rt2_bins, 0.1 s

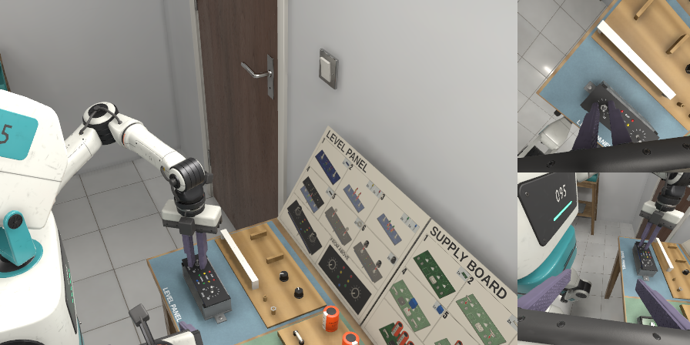R 264 -127 179, -4 79 -61, 100 5 0, 128. L 425 165 62, 0 0 -100, 83 -55 0, 18. Camera 242 -866 1056, 26 77 -58, 94 -33 -2

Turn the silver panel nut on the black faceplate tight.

0 128 128 128 128 128 128 0 128 128 129 128 128 165 219
